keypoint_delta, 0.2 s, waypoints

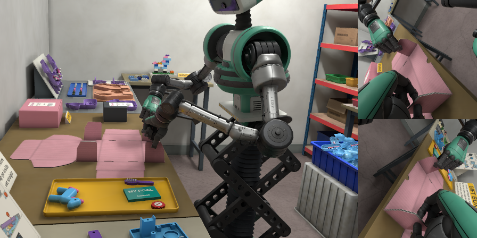R -101 442 1515, -34 94 -4, 13 0 -99, 0, tips 17 39 106, 19 53 108, 6 44 69, -10 40 62, -21 39 56. L -68 440 1277, -33 94 -4, 13 1 -99, 0, tips 18 -37 106, 20 -51 108, 6 -43 69, -10 -40 61, -21 -40 55. Base. Camera 495, 2 25 97, 100 -6 0

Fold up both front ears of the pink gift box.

R492500521500500498501500498t503516490i503484489m500500497r500500498l500500498 L499500521500501498499501498t502485491i503515489m500500498r500500498l500500498 B500500500
